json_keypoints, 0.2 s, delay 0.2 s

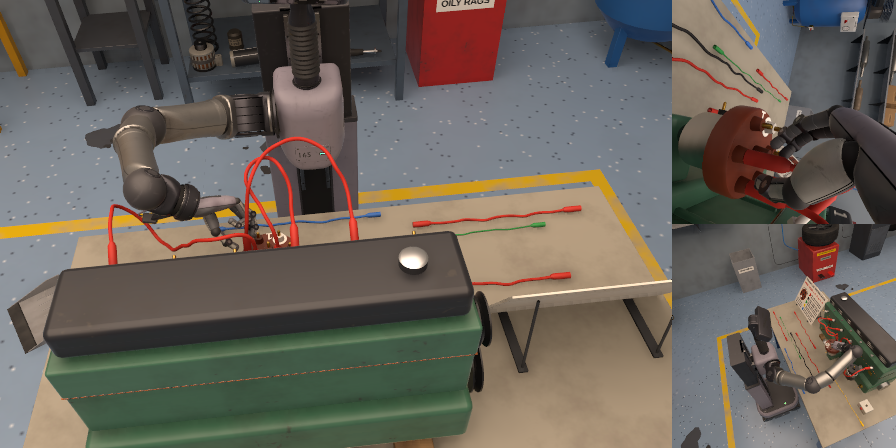R 520 -147 281, 42 46 -78, -72 70 2, 27, tips 13 20 104, 20 59 105, 5 59 105, -8 34 57. Base. Camera 1290 -4 1102, -69 3 -72, 8 100 -4
{"arm": {"points": [469.5, -202.1, 374.3, 537.1, -163.3, 280.1, 503.6, -130.7, 281.1], "thumb": [12.7, 19.7, 104.0], "index": [20.0, 59.2, 105.1], "middle": [5.1, 58.9, 105.2], "ring": [-8.4, 34.1, 56.7]}, "base": [0.0, 0.0, 0.000]}

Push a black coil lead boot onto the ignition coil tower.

{"arm": {"points": [442.9, -225.5, 385.6, 509.2, -188.5, 289.8, 477.5, -154.6, 292.2], "thumb": [12.8, 19.1, 104.1], "middle": [5.4, 59.6, 105.1], "ring": [-8.4, 34.2, 55.8]}}
